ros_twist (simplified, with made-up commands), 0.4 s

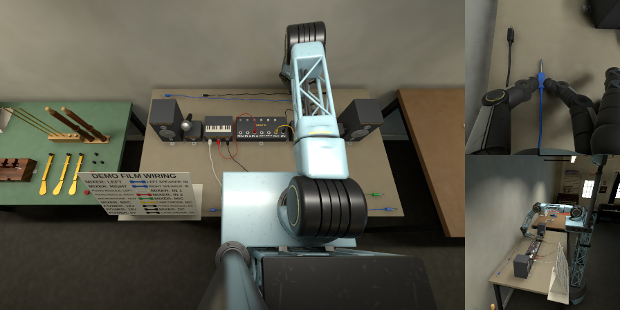R 785 -275 23, -6 -64 -76, -100 6 3, 6, tips 0 -18 175, 30 112 167, 0 12 178, -30 121 160. Base. Head 0 69. Camera -4 204 1111, 36 0 -93, 0 -100 0

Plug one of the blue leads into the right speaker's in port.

twist: {linear: {x: -0.018, y: 0.016, z: 0.088}, angular: {x: 0.03, y: -0.01, z: 0.02}}
gripper: {position: 0.000}
thumb: {thumb_x: 0.000, thumb_y: -0.005, thumb_z: 0.006}
index: {index_x: 0.000, index_y: -0.024, index_z: 0.013}
middle: {middle_x: 0.000, middle_y: 0.009, middle_z: 0.009}
ring: {ring_x: 0.000, ring_y: -0.018, ring_z: 0.012}
cmd_vel: {linear: {x: 0.000, y: 0.000}, angular: {z: 0.000}}
head: {pan: 0.00, tilt: 0.00}
